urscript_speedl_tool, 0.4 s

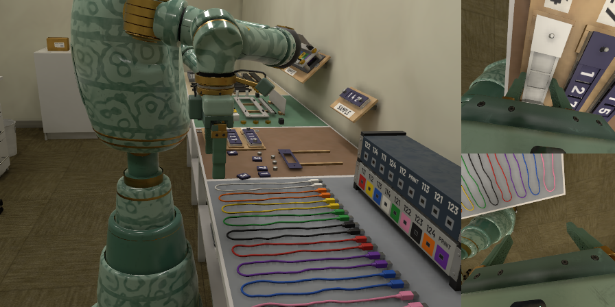R -21 268 702, 0 100 0, 15 0 -99, 110. L -54 532 1653, -4 100 2, 99 4 14, 48. Base. Camera 557, 1 34 94, 100 -3 0

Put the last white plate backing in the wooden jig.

speedl(in_tool([0.000, 0.000, 0.000, 0.00, 0.00, 0.00]), a=5) # right
rq_move(0) # right
speedl(in_tool([0.000, -0.003, 0.011, -0.09, -0.03, 0.01]), a=5) # left
rq_move(165) # left
set_base([0.000, 0.000, 0.000])
